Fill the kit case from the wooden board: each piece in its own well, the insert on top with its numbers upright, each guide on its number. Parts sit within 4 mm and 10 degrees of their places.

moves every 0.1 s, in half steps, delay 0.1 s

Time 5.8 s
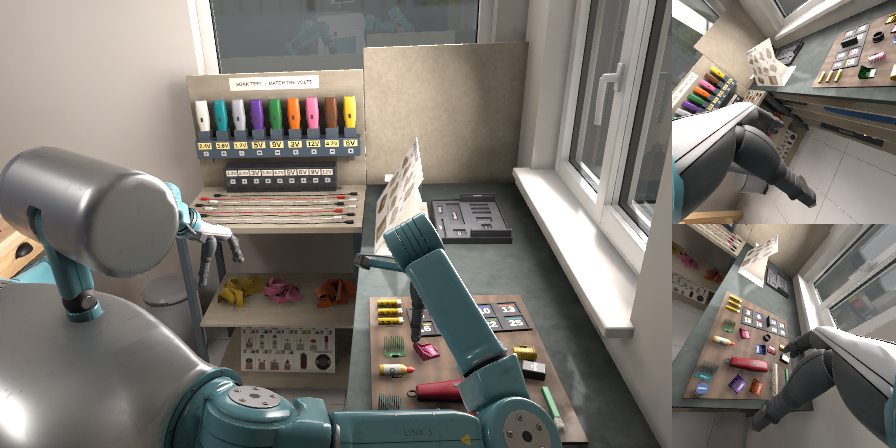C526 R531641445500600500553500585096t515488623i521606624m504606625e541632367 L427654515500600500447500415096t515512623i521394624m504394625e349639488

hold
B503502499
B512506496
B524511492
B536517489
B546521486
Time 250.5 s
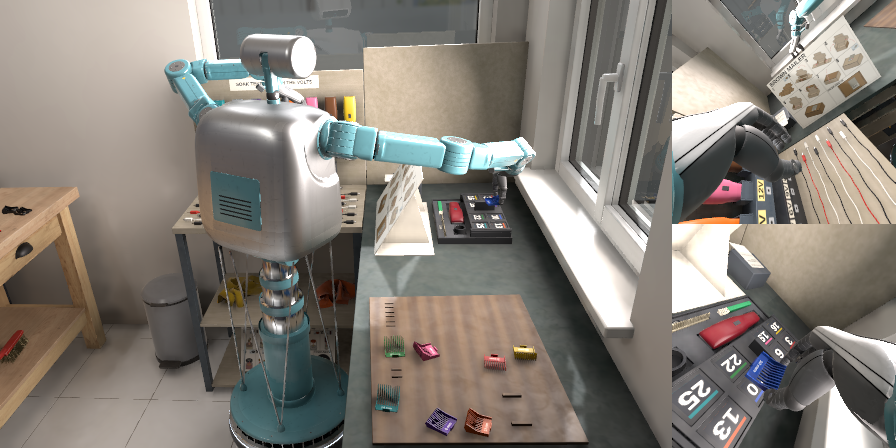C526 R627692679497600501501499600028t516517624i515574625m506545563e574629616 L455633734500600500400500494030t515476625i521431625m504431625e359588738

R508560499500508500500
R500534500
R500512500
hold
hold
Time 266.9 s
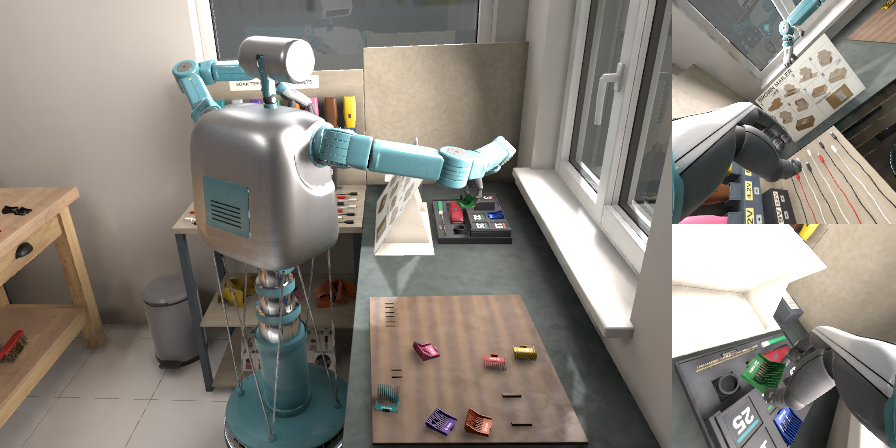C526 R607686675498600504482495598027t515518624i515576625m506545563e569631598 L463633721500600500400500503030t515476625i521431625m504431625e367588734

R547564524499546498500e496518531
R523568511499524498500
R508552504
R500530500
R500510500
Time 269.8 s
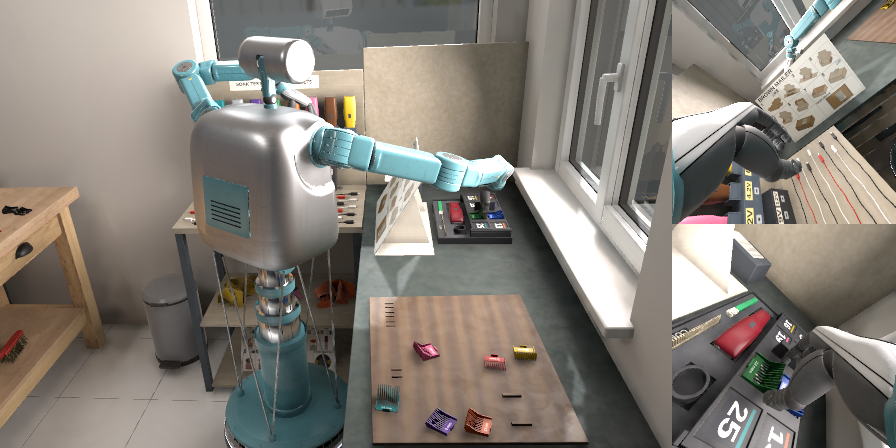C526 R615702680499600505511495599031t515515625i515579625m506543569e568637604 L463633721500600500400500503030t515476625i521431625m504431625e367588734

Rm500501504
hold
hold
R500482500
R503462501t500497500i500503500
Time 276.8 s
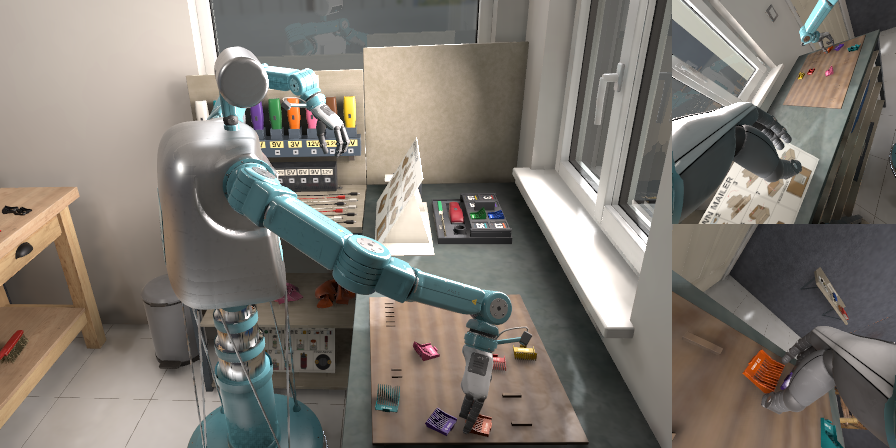C526 R555713459487599504464499407037t515511625i515583625m506544574e504636482 L489633648500600500419500558030t515476625i521431625m504431625e417588713

hold
Rt500504500i500497500
Rt500506500i500495500
hold
Rt500504500i500495500
Rt500504500i500495500
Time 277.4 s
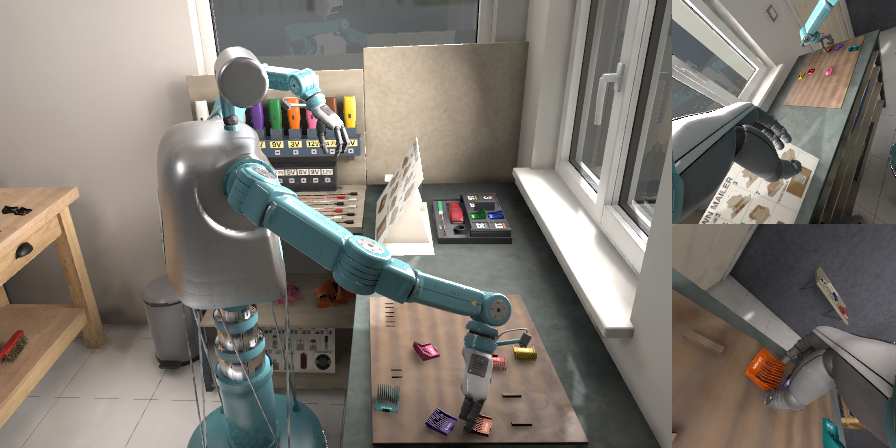C526 R555713459487599504464499407030t515516625i515578626m506544574e504636482 L489633648500600500419500558030t515476625i521431625m504431625e417588713

Ri500495500
Rt500502500i500497500
Rt501506499i501494499m500500498
Rt501508499i501493499m500500497
Rt501509499i501491499m500500497
Rm500500497
Rm500500497
Rm500500497
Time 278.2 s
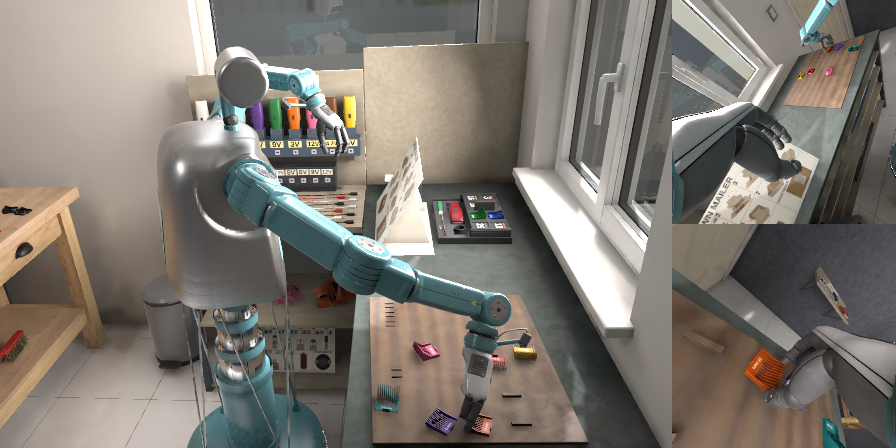C526 R555713459487599504464499407027t515518625i515575626m506544570e504636482 L489633648500600500419500558030t515476625i521431625m504431625e417588713

hold
Rm500500497
hold
Rm500500497
hold
R500488500m500501498
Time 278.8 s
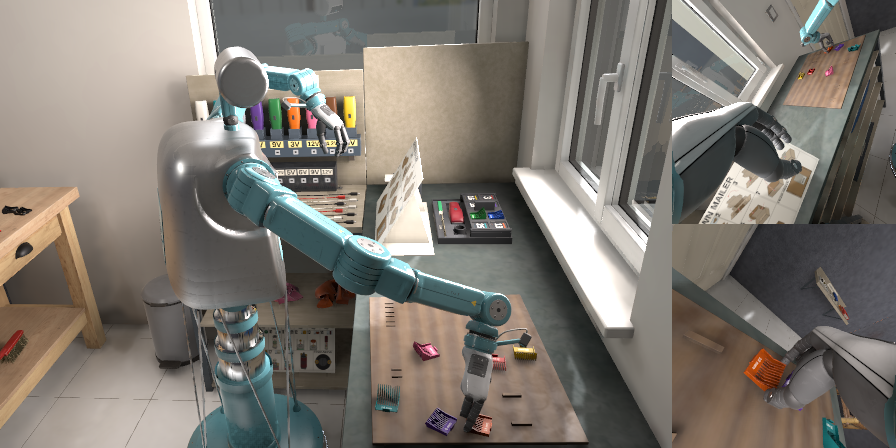C526 R555713459487599504464499407027t515518625i515575626m506544565e504636482 L489633648500600500419500558030t515476625i521431625m504431625e417588713

R502464499
R507436502500496500500
R517412505501486502500
R538406510501470502500
R560416514500452500500
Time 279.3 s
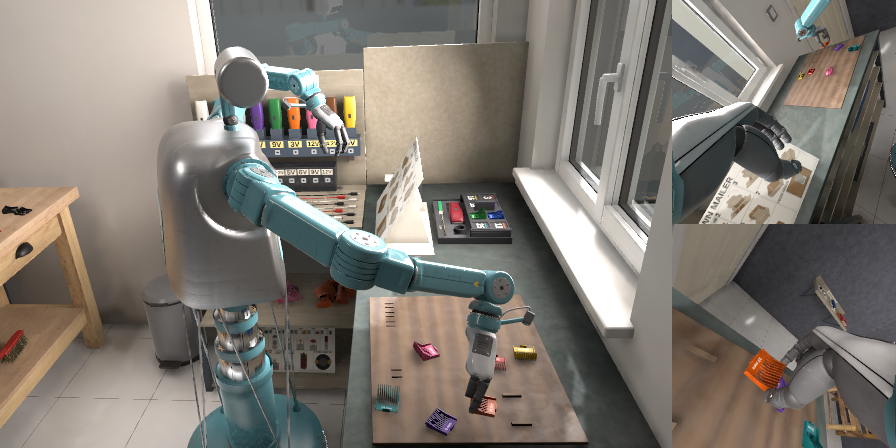C526 R559696460486599502474499403027t515518625i515575626m506545564e502629477 L489632648500600500419500558030t515476625i521431625m504431625e417588712

R581440520500436500500e512474510
R597466522500422500500e522482520
R601484527500414500500
R597496533500408500500
R585500542499408498500
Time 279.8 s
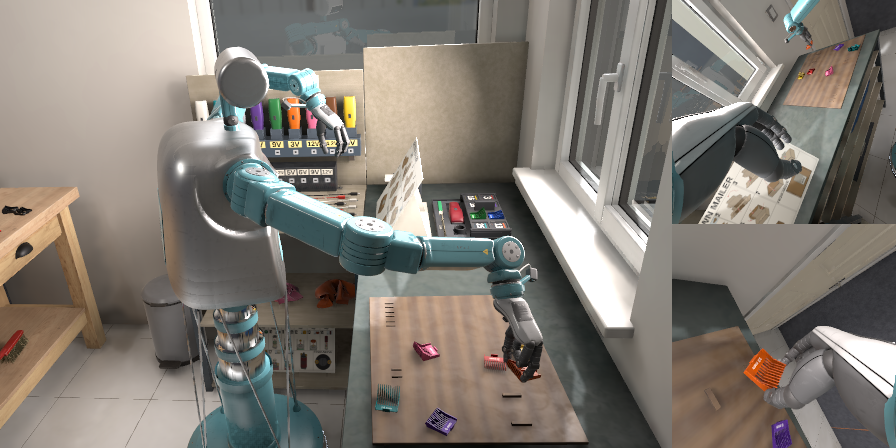C526 R580687465487599494535499406027t515518625i515575626m506545564e506625481 L489633648500600500419500558030t515476625i521431625m504431625e417589713

R571502549499408498500
R556502554501406497500
R543502561502406499500
R531502568502408499500e486494486
R518502574502408499500
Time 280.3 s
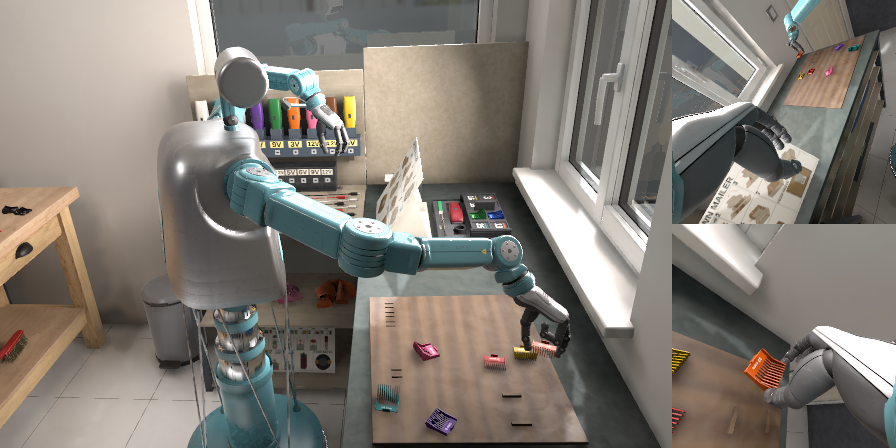C526 R597687481497599486596499471027t515518625i515575626m506545564e505625480 L489632648500600500419500558030t515476625i521431625m504431625e417588713

R503502580502408499500
R489504587502408499500
R477502591502408499500
R468502594502408499500
R465500587503420501500
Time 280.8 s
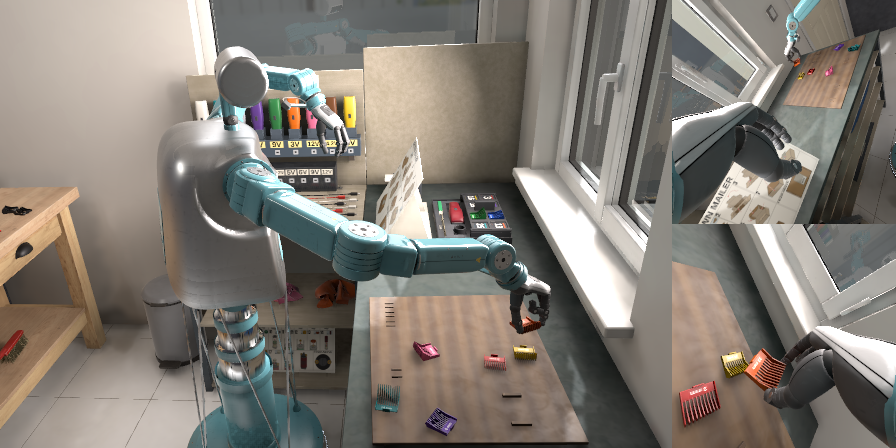C526 R595687501508599487590499544027t515518625i515575626m506545564e503625477 L489633648500600500419500558030t515476625i521431625m504431625e417588713

R468502571503440501500
R478502546503464501500
R490502519501484502500
hold
hold
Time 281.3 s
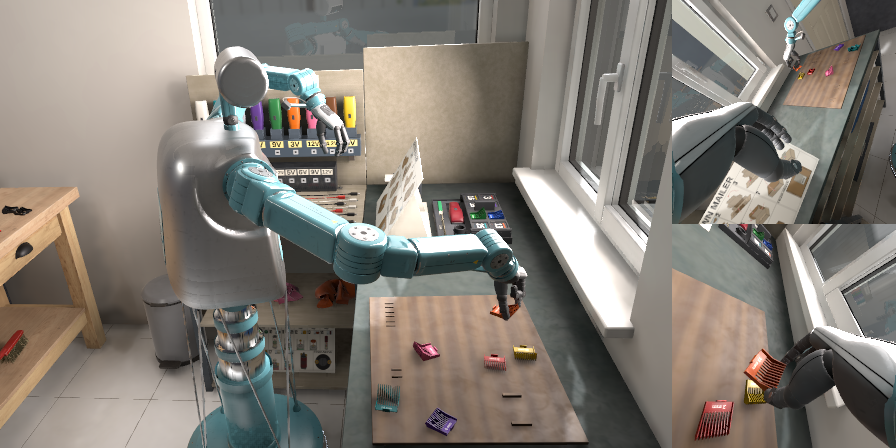C526 R590687514511599491567499575027t515518625i515575626m506545564e503627478 L489633648500600500419500558030t515476625i521431625m504431625e417588713

R498500501
hold
hold
B501501501
B507505510
B516512527
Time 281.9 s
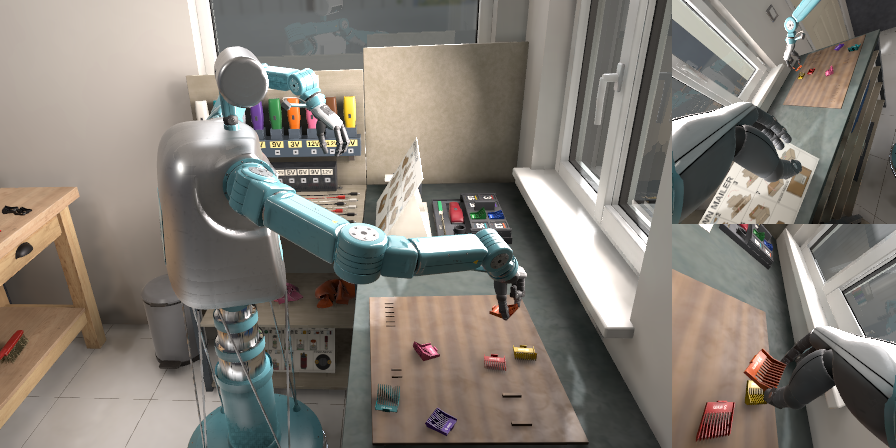C526 R591687516511599492566499575027t515518625i515575626m506545564e505627480 L488632650500600500418500557030t515476625i521431625m504431625e416588714

R504500505500500500500 B527520544
B534526556
B536528560
B534527556
B528522546
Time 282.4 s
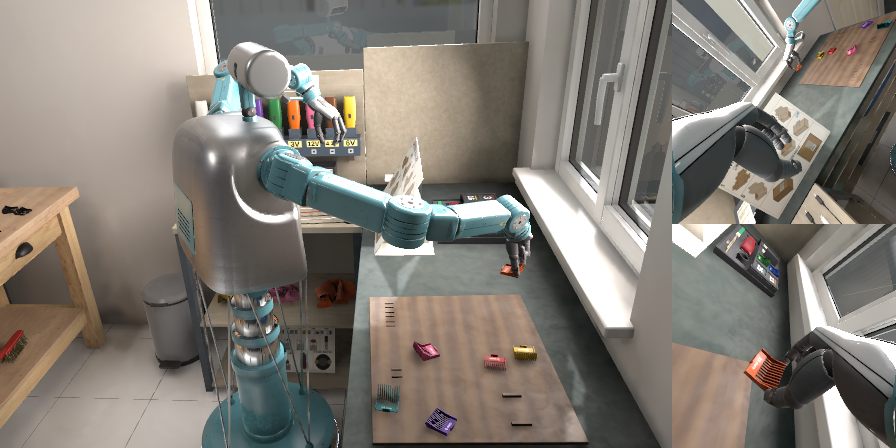C526 R610687566512599494552499586027t515518625i515575626m506545564e528627510 L485633679500600500409500542030t515476625i521431625m504431625e404588727

B518514530
B508505514
B508503512
B518506527
B531512545
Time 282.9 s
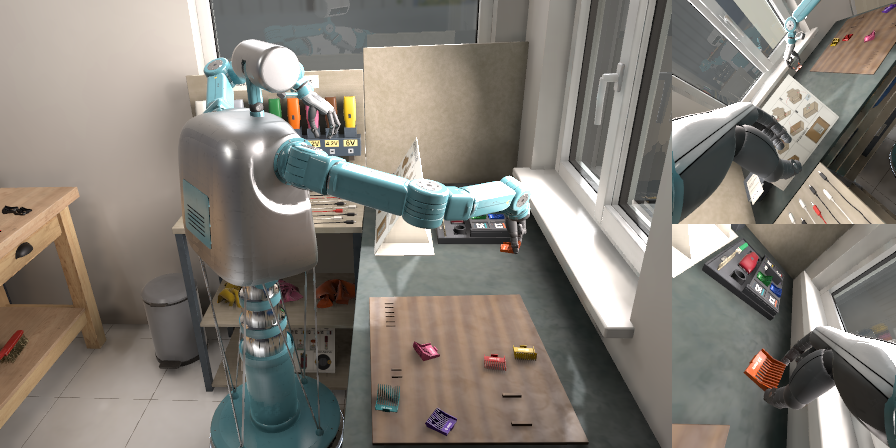C526 R616687592513599496543498590027t515518625i515575626m506545564e542627532 L481632692500600500406500533030t515476625i521431625m504431625e395588735

B539517557
B542518560
B539516556
B531513545
B520508529
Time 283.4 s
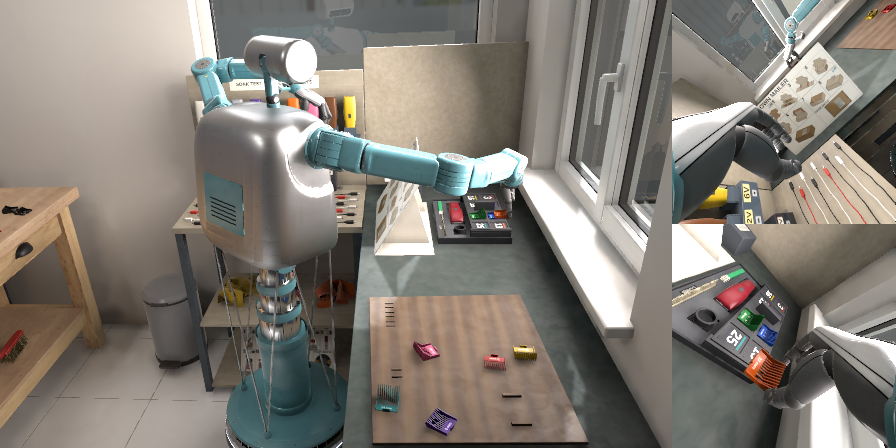C526 R626687655514599498522499597027t515518625i515575626m506545564e568627582 L473633724500600500401500511030t515476625i521431625m504431625e378588745

hold
hold
hold
hold
hold
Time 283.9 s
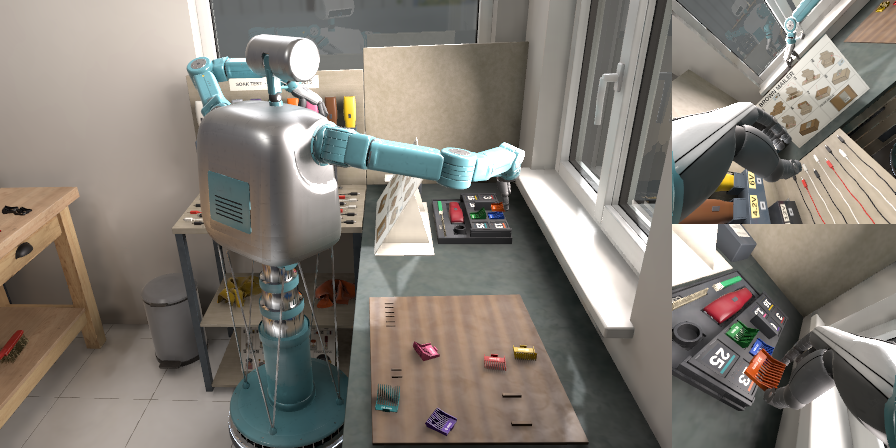C526 R627687660514599499521499598027t515518625i515575626m506545564e569627586 L471632726500600500400500510030t515476625i521431625m504431625e377588746

hold
R499500498
hold
hold
R507506508499488503500
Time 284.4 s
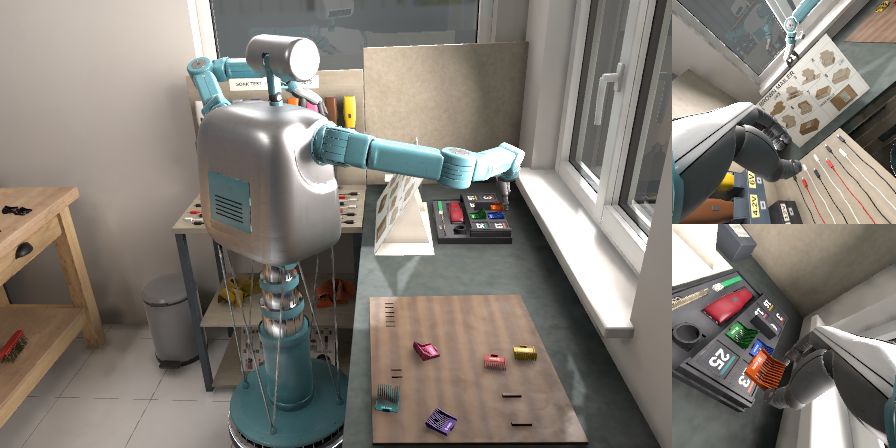C526 R626687660514599499521499598027t515518625i515575626m506545564e569627586 L471633726500600500400500510030t515476625i521431625m504431625e377588746

R513516512499478504500
R511544513499482503500
R506566506500492500500
R503564501
R501546497500498500500
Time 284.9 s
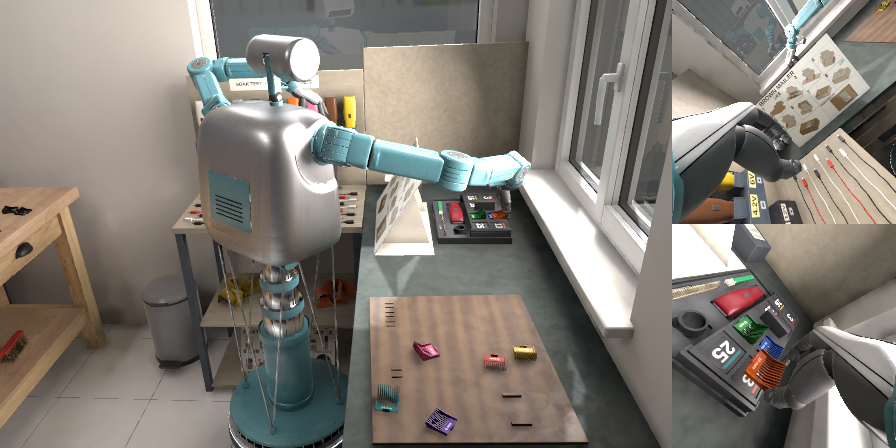C526 R629699662512599500509499600027t515518625i515575626m506545564e569634596 L471633726500600500400500510030t515476625i521431625m504431625e377588746

R500524500
hold
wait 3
R500500500
R500502500
R500506500
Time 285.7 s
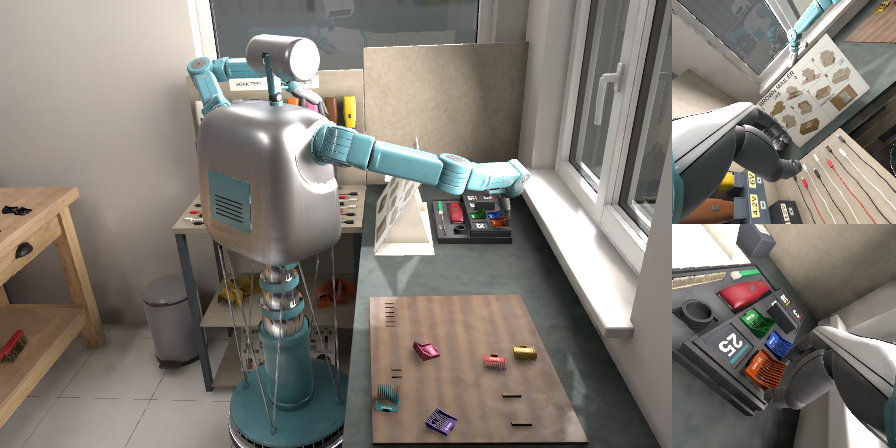C526 R629702662512599500508499600027t515518625i515575626m506545564e569636597 L471633726500600500400500510030t515476625i521431625m504431625e377588746

R500506500
R500506500
R500506500
R500506500
R500504500
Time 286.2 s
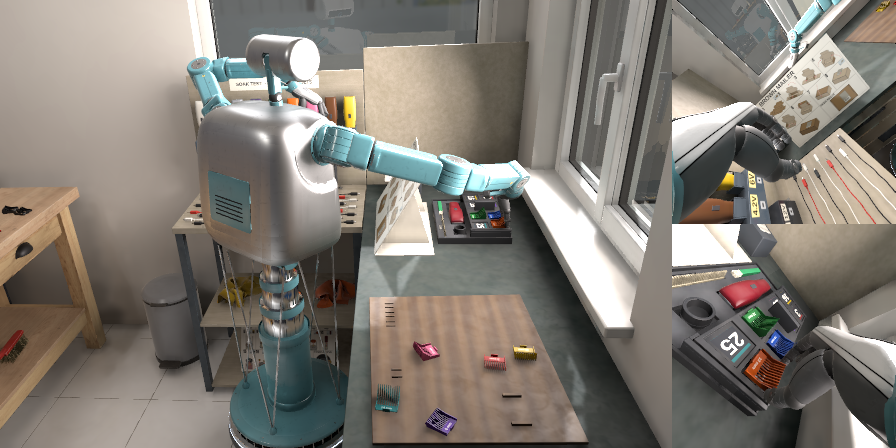C526 R628703662512599500508499600027t515518625i515575626m506545564e569637598 L471633726500600500400500510030t515476625i521431625m504431625e377588746

hold
hold
Rt500507499i500494499m500500499
Rt500502500i500498500
Rt500499500i500501500m500500501
Rt500499500i500501500m500500501
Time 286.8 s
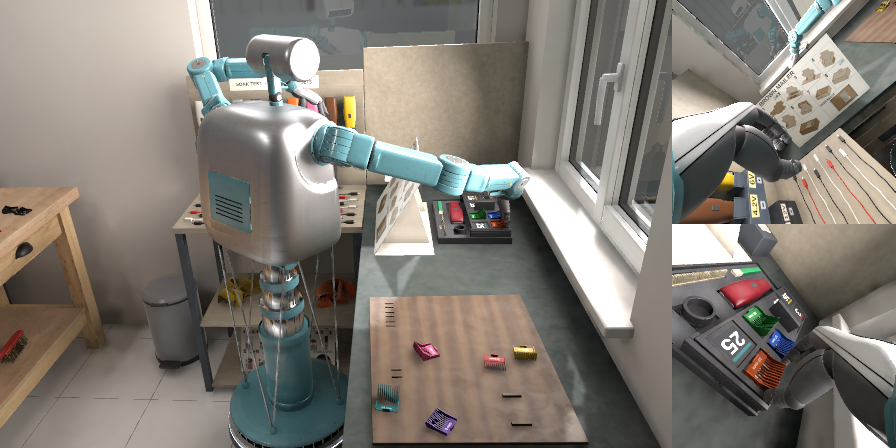C526 R628704662512599500508499600029t515517625i515576626m506545563e569637598 L471633726500600500400500510030t515476625i521431625m504431625e377588746

Rt500498500i500502500
Rt500498500i500502500
Rt500497500i500503500
Rt500498500m500499502
Rt500499500i500501500m500499505
Rt500501500m500500506
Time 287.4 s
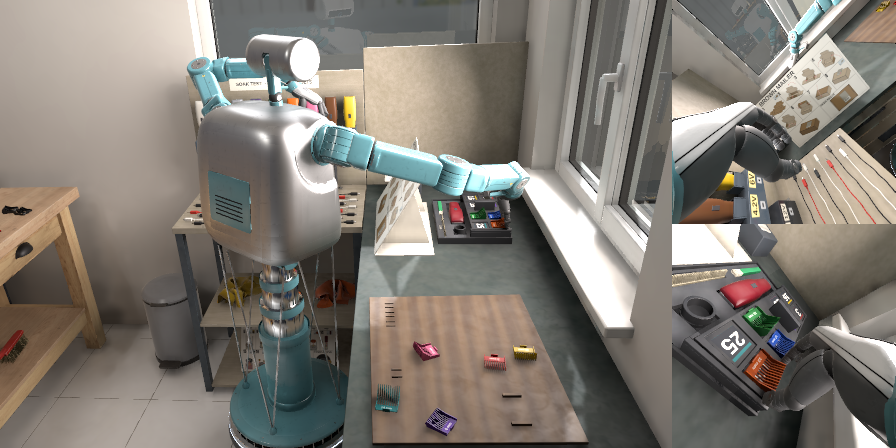C526 R628704662512599500508499600033t515514625i515580626m506544565e569637598 L471633726500600500400500510030t515476625i521431625m504431625e377588746

Rm500500506
Rm500500505
Rm500500504
hold
Rm500500501
hold
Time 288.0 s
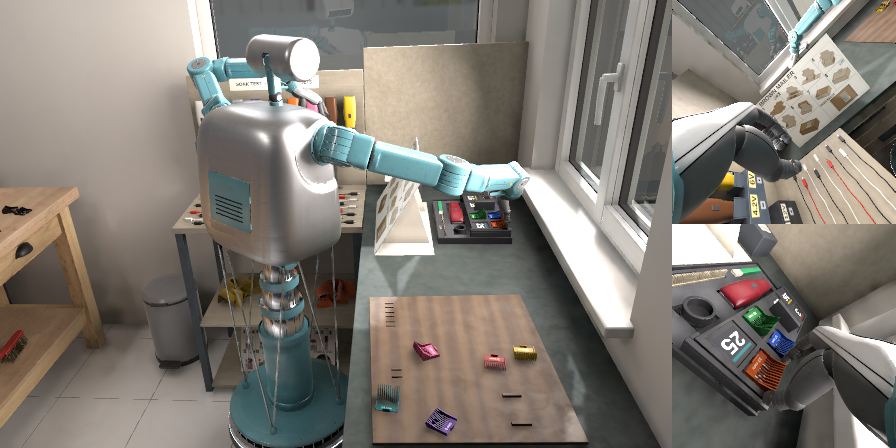C526 R628704662512599500508499600032t515514625i515580626m506544574e569637598 L471633726500600500400500510030t515476625i521431625m504431625e377588746

R500490500
R500474500
R492452496500492500500
R478434493501476497500
R460440489501456497500t500496500i500503500
R441464483501436496500e500482470
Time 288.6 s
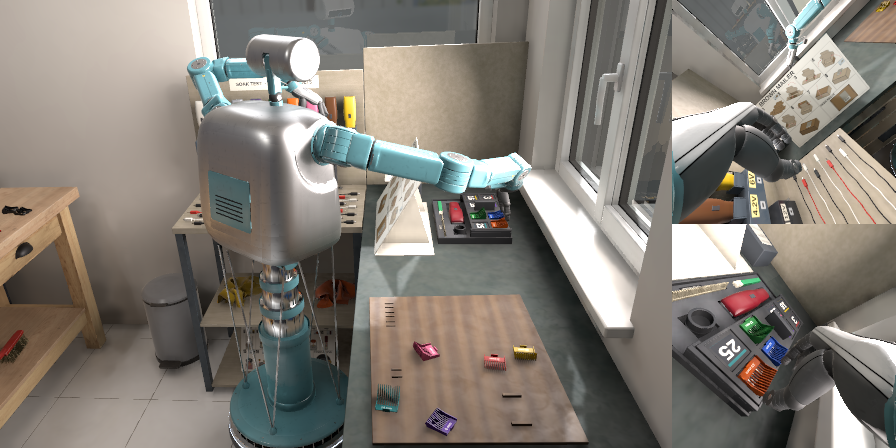C526 R626693661513599502497499600032t515514625i515580626m506544574e569632591 L471633726500600500400500510030t515476625i521431625m504431625e377588746

R429486481501426496500e498490477
R429496481502424495500e496498482
R440500481504434494500e497502486
R455500486505450496500
R471502491501468497500
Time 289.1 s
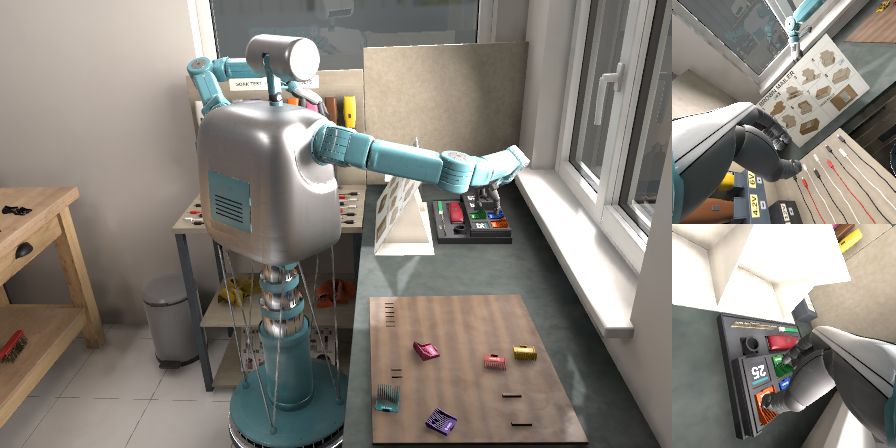C526 R609690657515598512441499580037t515511625i515582626m506544574e569631586 L471633726500600500400500510030t515476625i521431625m504431625e377589746

R488502496500486500500
hold
hold
B499500499
B493497490
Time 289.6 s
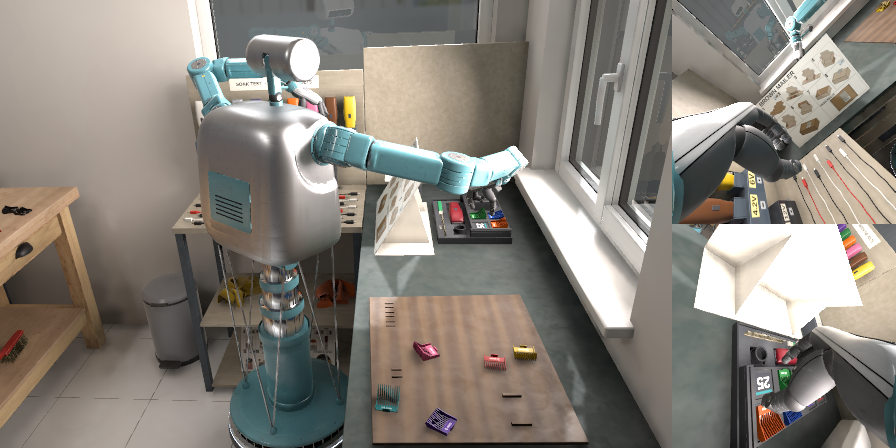C526 R607690656514598514433499574037t515511625i515582626m506544574e569631586 L471632726500600500400500510030t515476625i521431625m504431625e377588746

B481492475
B468487458
R499498492 B458483445
B452482437
B451482435
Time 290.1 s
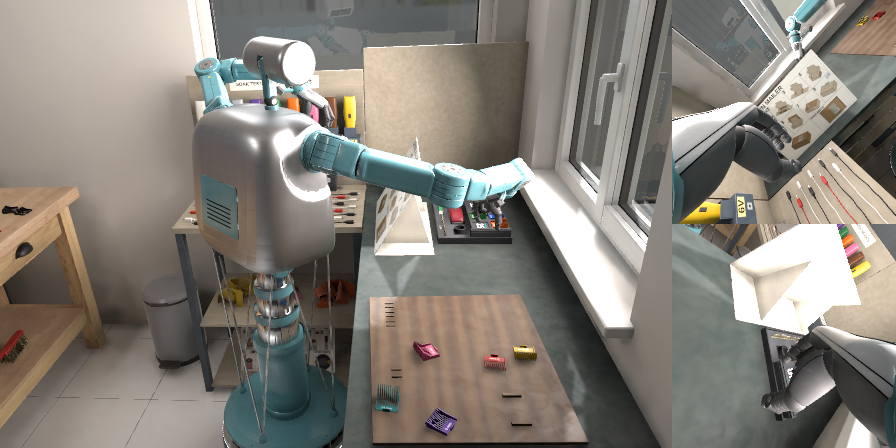C526 R603690617516598512444499583037t515511625i515582626m506544574e553631548 L479632706500600500403500523030t515476625i521431625m504431625e390588737

B454483439
B462485448
B472489462
B485494479
B494496490
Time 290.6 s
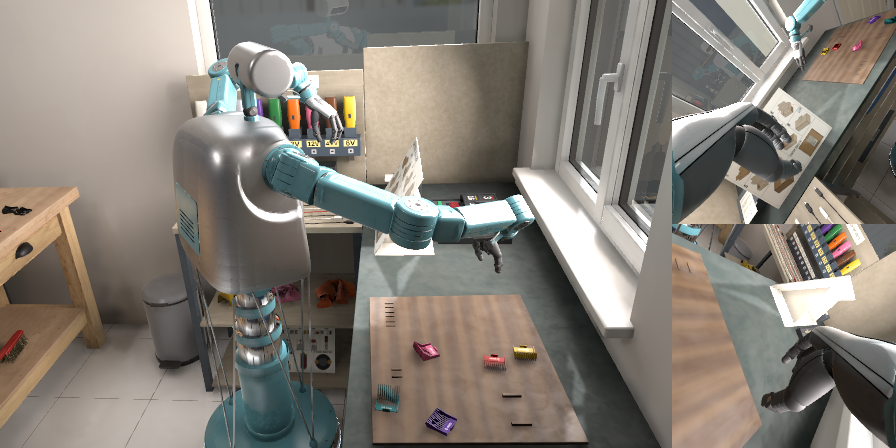C526 R589690566518598509461499592037t515511625i515582626m506544574e530631512 L484632676500600500409500542030t515475625i521431625m504431625e402588726

B492492485
B482483468
B471474451
B464468439
B461466434
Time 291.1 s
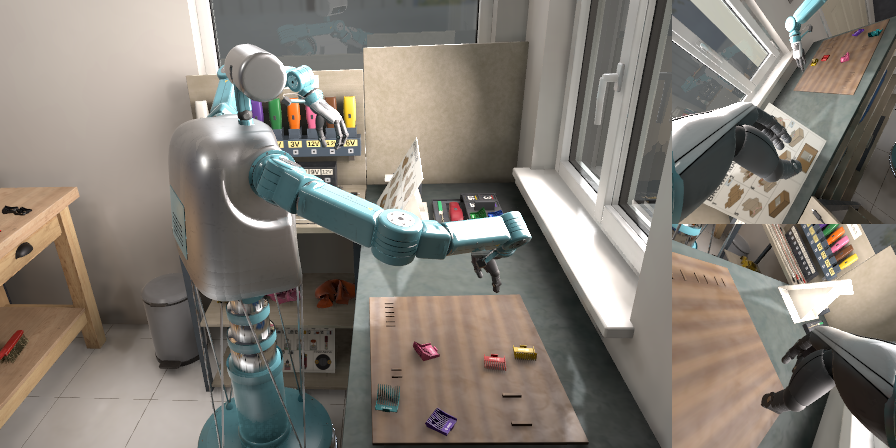C526 R581690535519598506472499596037t515511625i515582626m506544574e512631484 L489632657500600500415500552030t515476625i521431625m504431625e415588713

B461467435
B465470441
B472475452
B481483467
B491492485
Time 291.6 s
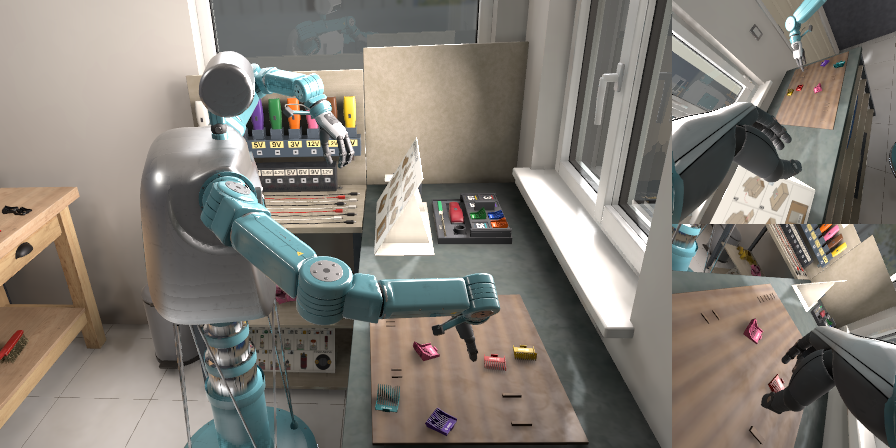C526 R554690479520598503493499600037t515511625i515582626m506544574e480631447 L491632618500600500428500569030t515475625i521431625m504431625e430588691

hold
hold
hold
hold
hold
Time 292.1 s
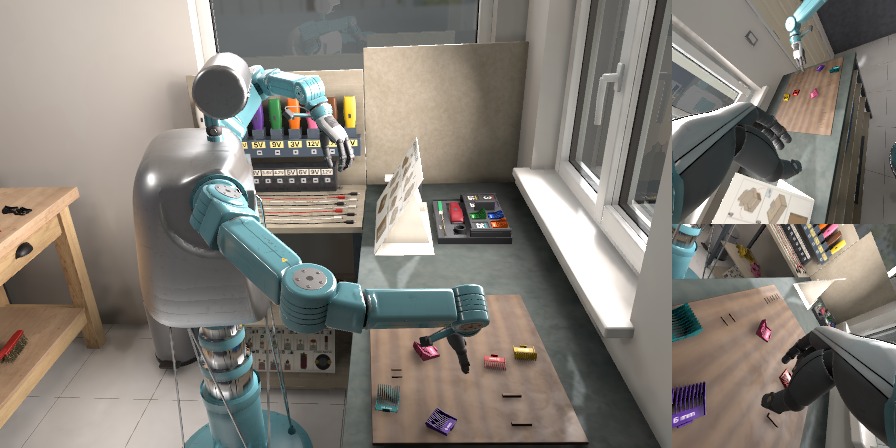C526 R553690477520598502494499600037t515511625i515582626m506544574e479631447 L492633617500600500429500570030t515476625i521431625m504431625e430588691

hold
hold
hold
R487500505501482497500
R472500510501462496500
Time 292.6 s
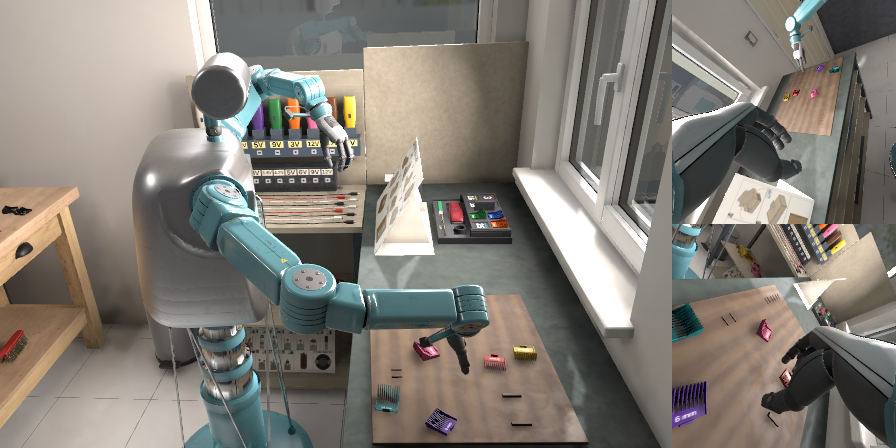C526 R553690477520598502495499600037t515511625i515582626m506544574e479631447 L491633617500600500429500570030t515476625i521431625m504431625e430588691

R456502520501442491500
R446502526504426488500
R432500518506416492500
R418502504504414494500
R410508492503414497500e485494488
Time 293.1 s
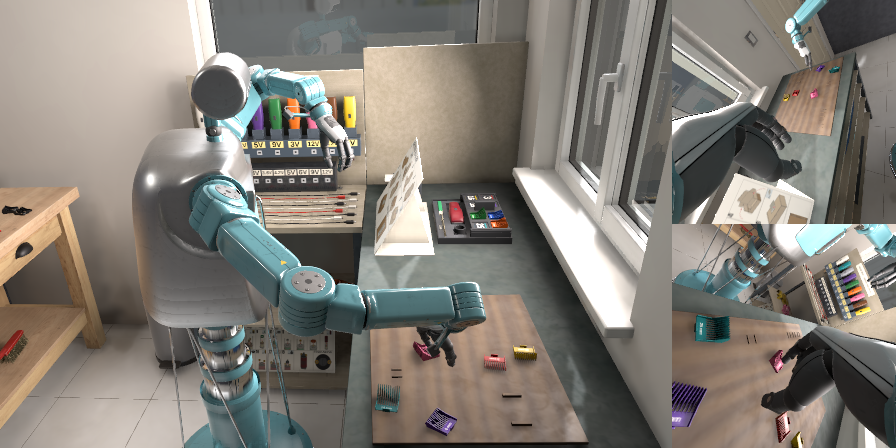C526 R539690482521596518437499578037t515511625i515582626m506544574e478632446 L491633617500600500429500570030t515476625i521431625m504431625e430588691

R406518487502416499500e485494486
R416540485503426501500e487502492
R432558488503442501500
R457560492501464502500
R480550497500482500500
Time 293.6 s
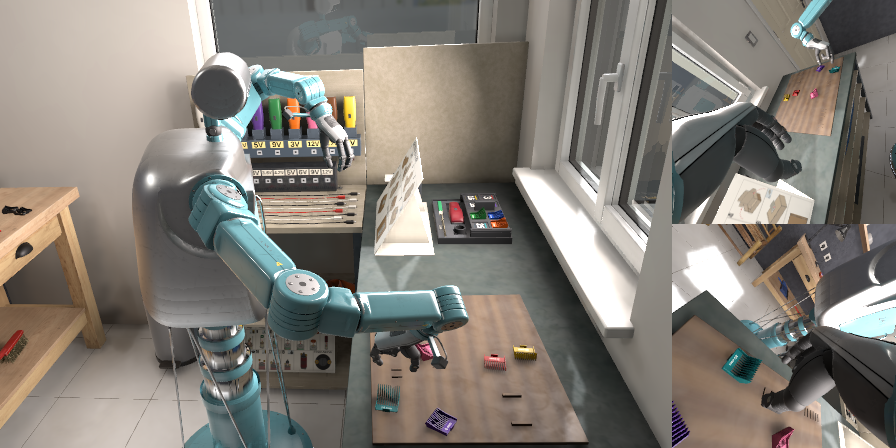C526 R517699479507595530403499525037t515511625i515582626m506544574e475633444 L491632617500600500429500570030t515476625i521431625m504431625e430588691

R496528499
R500510500
hold
hold
R500514500
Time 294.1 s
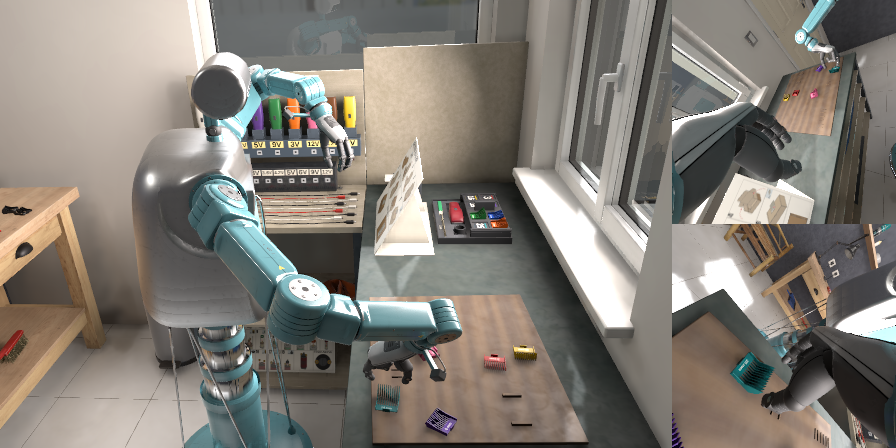C526 R516704479506595531402499520037t515511625i515582626m506544574e475635445 L491633617500600500429500570030t515476625i521431625m504431625e430588691

R500528500
R500536500
R500532500
R500518500
R500506500
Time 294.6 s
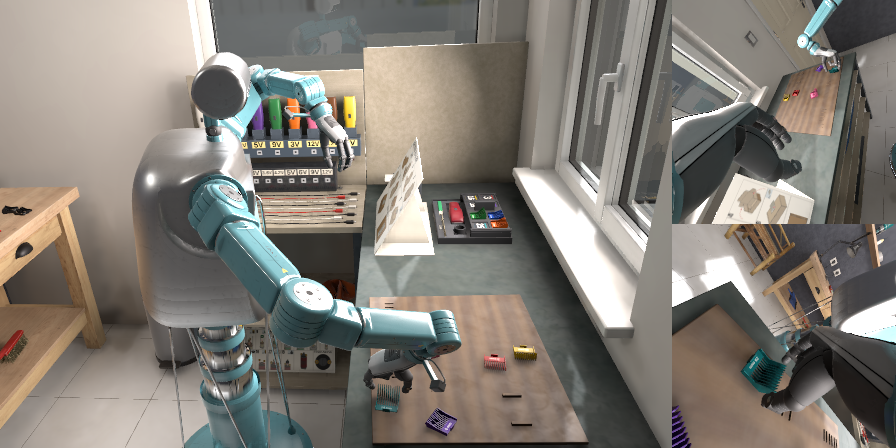C526 R516711479506595531402499520037t515511625i515582626m506544574e476638447 L491633617500600500429500570030t515476625i521431625m504431625e430588691

hold
Rt500505500i500496500
hold
Rt500505500i500495500
Rt500504500i500495500
Rt500504500i500494500
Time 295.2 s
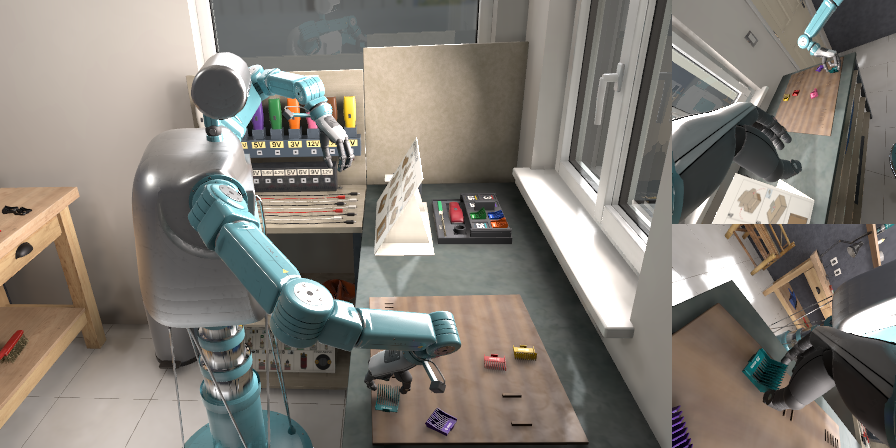C526 R516711479506595531402499520029t515516625i515577626m506544574e476638447 L491633617500600500429500570030t515476625i521431625m504431625e430588691

Rt500504500i500494500
Rt500502499i500496499
Rt501507499i501493499m500500497
Rt501508498i501492498
Rt501510499i501491499m500500497
Rm500500497
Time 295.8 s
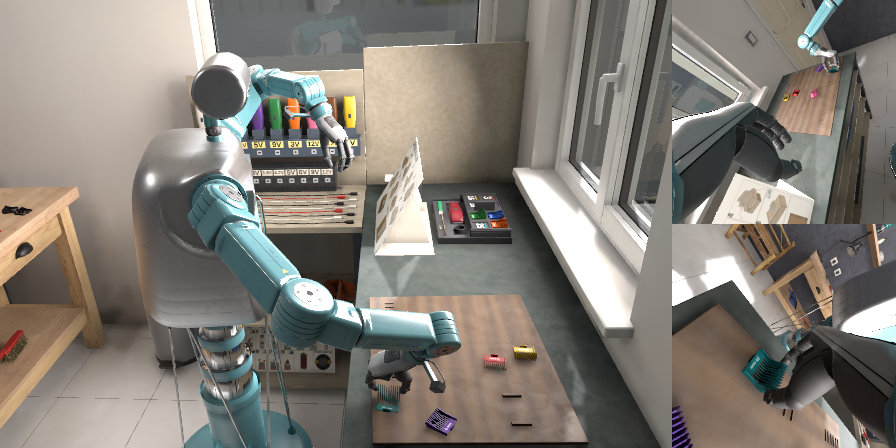C526 R516711479506595531402499521027t515517624i515575625m506544571e476638447 L491633617500600500429500570030t515476625i521431625m504431625e430588691

Rm500500497
Rt500508499m500500497
hold
Rm500500497
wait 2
R502480499m500500497
R503458501500502500500
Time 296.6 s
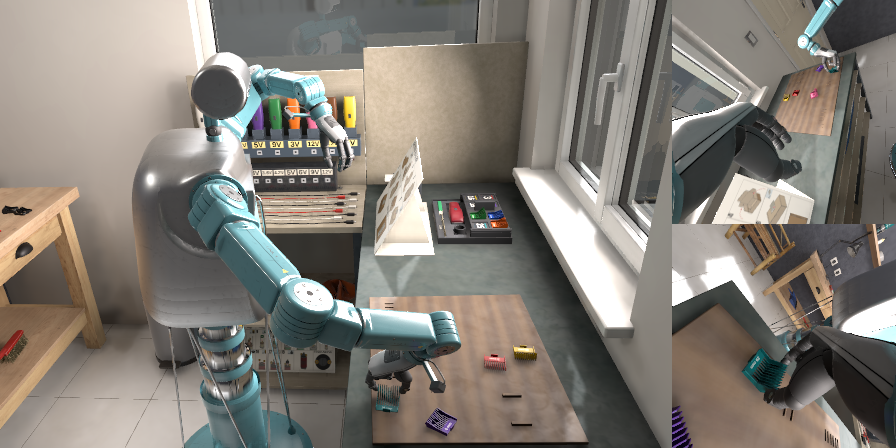C526 R516711479506595530402499520027t515517624i515575626m506544565e476637447 L491633617500600500429500570030t515476625i521431625m504431625e430588691

R510432505500506500500
R518416508501512502500
R533414516501522502500
R549422523500530500500
R567442531500540500500e527486516
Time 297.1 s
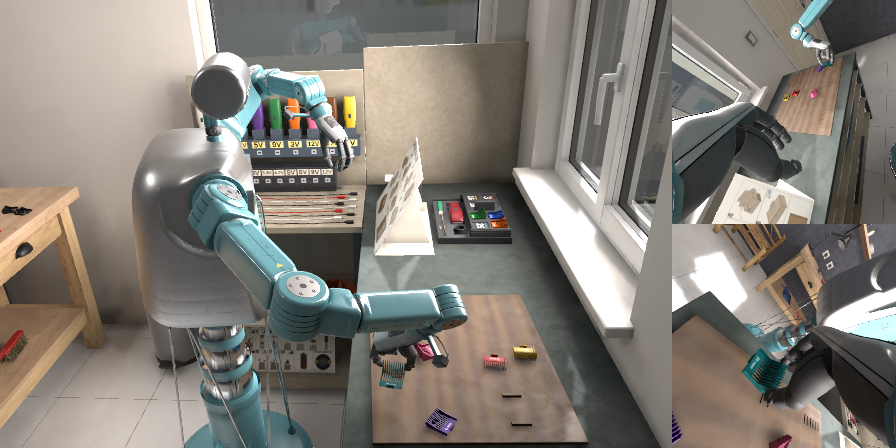C526 R520694481508595530404499529027t515517624i515575626m506544563e476632445 L491632617500600500429500570030t515476625i521431625m504431625e430588691

R579464537500550500500
R587482541500556500500
R588494543502562499500
R585498546502568499500
R579498548499570498500
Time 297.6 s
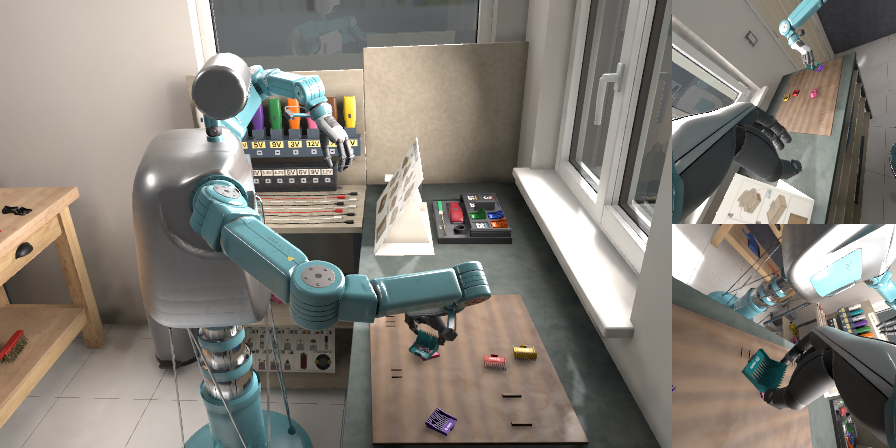C526 R540685491520595523427498568027t515517624i515574626m506544563e484632451 L491633617500600500429500570030t515476625i521431625m504431625e430589691

R561496540499558498500
R540496528501542497500
R520500514501524497500e496494495
hold
R500500500
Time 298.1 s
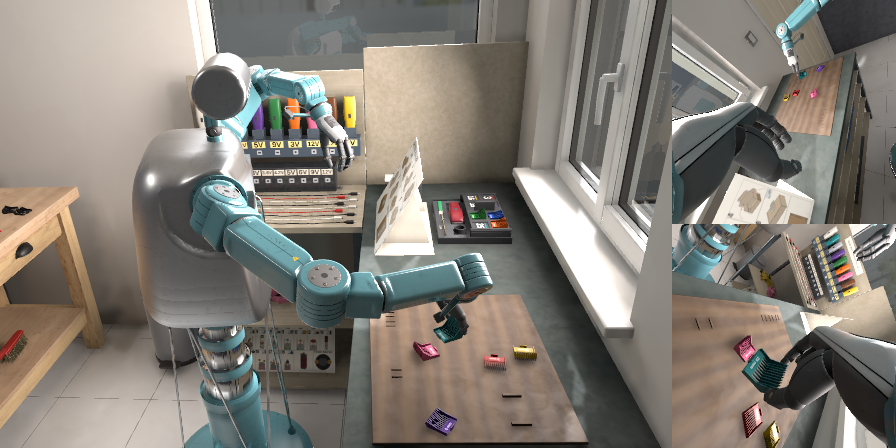C526 R555684499529595512465499594027t515517624i515574626m506544563e486632453 L491632617500600500429500570030t515476625i521431625m504431625e430588691

hold
hold
B503503505
B510512518
B518524536
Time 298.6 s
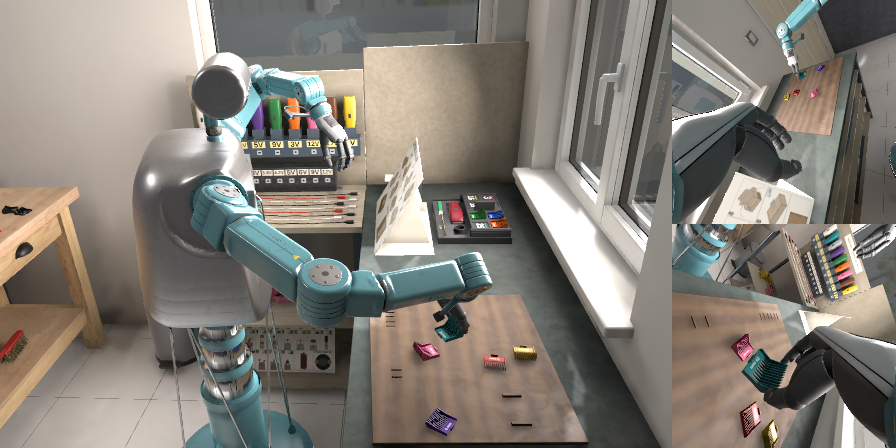C526 R556684501529595513464498593027t515517624i515574626m506544563e486632454 L491632618500600500428500569030t515476625i521431625m504431625e430588692

B526534551
B530539558
B530539558
B526534551
B519525537
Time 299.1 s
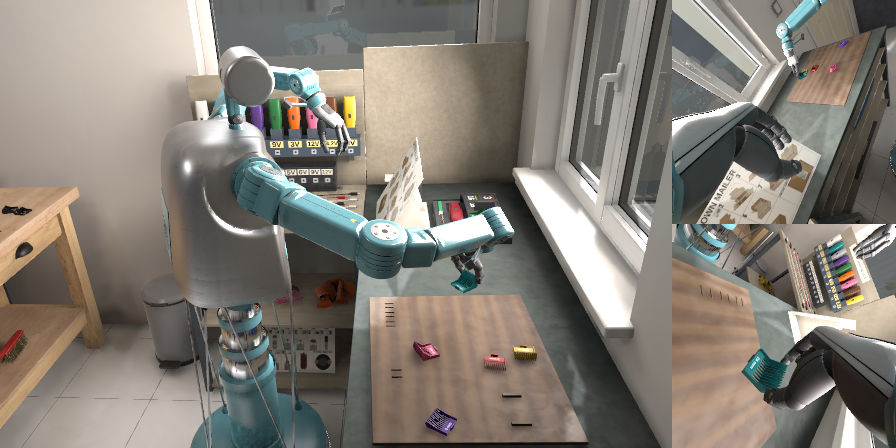C526 R576684559525595518445499583027t515517624i515574626m506544563e518632498 L488633659500600500415500552030t515476625i521431625m504431625e411589718

B509512519
B506505511
B513508520
B525517538
B534526553
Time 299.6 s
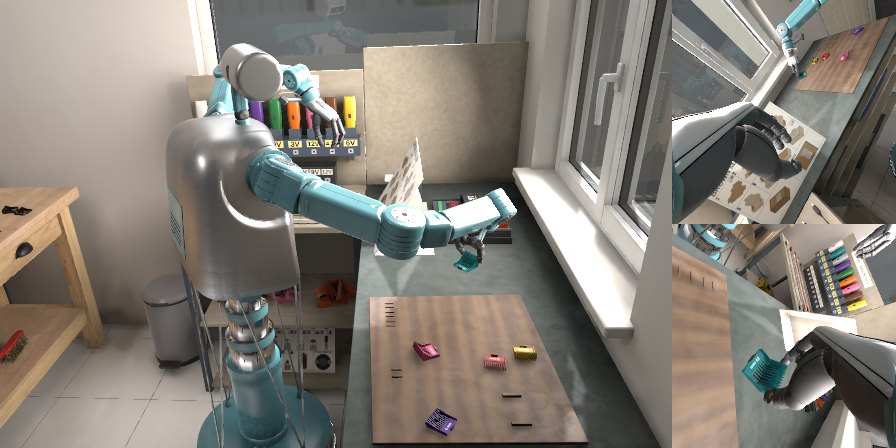C526 R580684576524595521439498579027t515517624i515574626m506544563e526632510 L485632670501600501411500546030t515475625i521431625m504431625e406588723

B539530560
B539529559
B533525550
B523517536
B511508517
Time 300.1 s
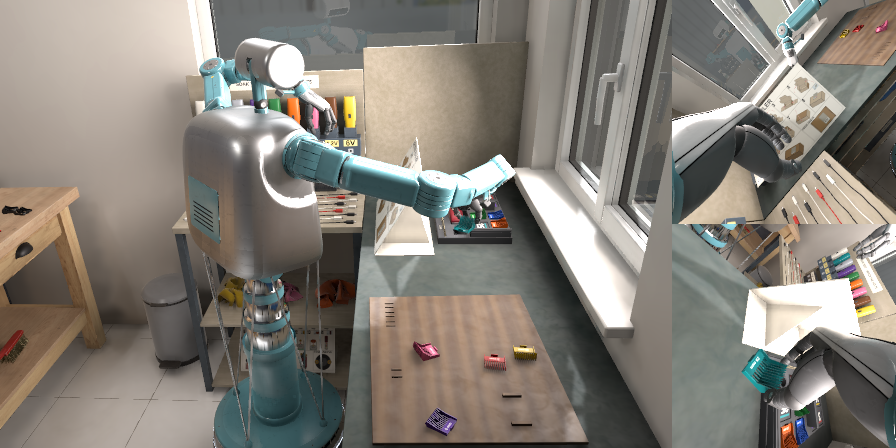C526 R590685633519595525424499565027t515517624i515574626m506544563e550632555 L478633706500600500404500527030t515476625i521431625m504431625e389589740

hold
hold
hold
hold
hold
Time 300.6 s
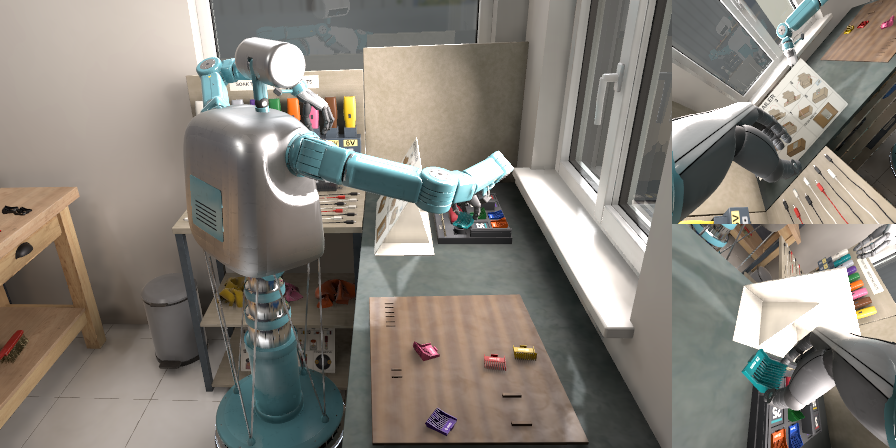C526 R590684636519595525423499564027t515517624i515574626m506544563e552632562 L476633707500600500403500525030t515476625i521431625m504431625e386588741

hold
R513500519500520500500
R528500543500540500500
R547502566498562501500
R564506577499580503500
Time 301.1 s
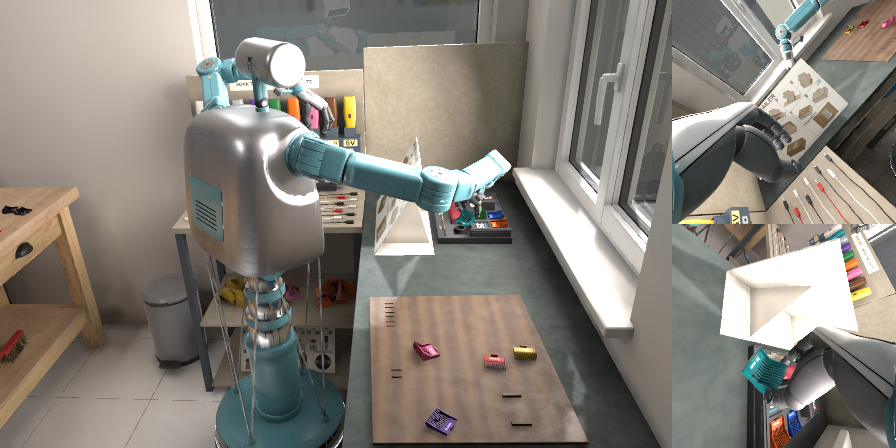C526 R595685644524595519442499581027t515517624i515574626m506544563e553633566 L476633707500600500403500525030t515476625i521431625m504431625e386588742

R573508584501586502500
R572512582500582500500
R562534571499570498500e505500579
R549560555501554497500e498512577
R530566530501530497500
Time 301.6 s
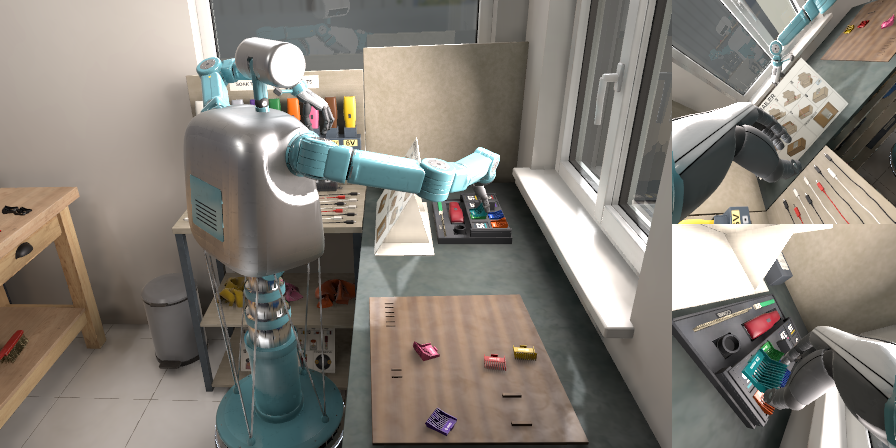C526 R612692663529596500504499600027t515517624i515574626m506544563e554634585 L476633707500600500403500525030t515476625i521431625m504431625e386588742

R510558509500512500500
R502534499
hold
hold
R500500500499500498500
